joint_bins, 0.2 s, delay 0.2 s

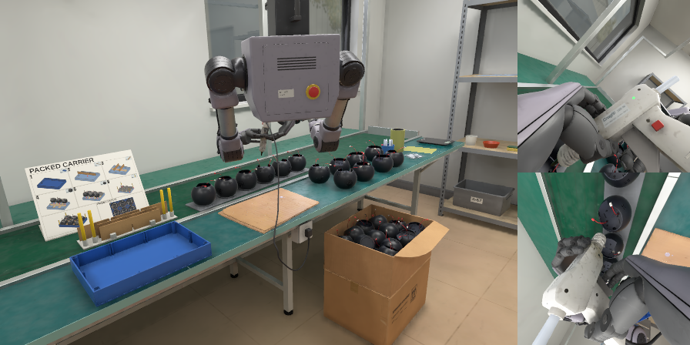R joints 26 0 97 70 -107 119, 526 -35 316, -8 98 19, -2 19 -98, 73, tips 15 3 125, 24 90 125, 5 91 125, -15 90 122, -37 90 109. L joints 26 -6 77 77 -67 7, 588 -34 265, -25 -96 -11, -96 26 -8, 39, tips 16 -17 125, 23 -71 126, 5 -71 125, -12 -66 122, -32 -64 109. Torso joints 540. Base. Camera -1141 331 605, 94 -18 -29, -20 -98 -4

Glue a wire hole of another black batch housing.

129 129 127 129 128 128 193 128 128 128 128 128 128 128 128 128 128 128 128 128 128 128 130 127 126 128 129 127 63 128 128 128 128 128 128 128 128 128 128 128 128 128 128 128 128 127 128 128
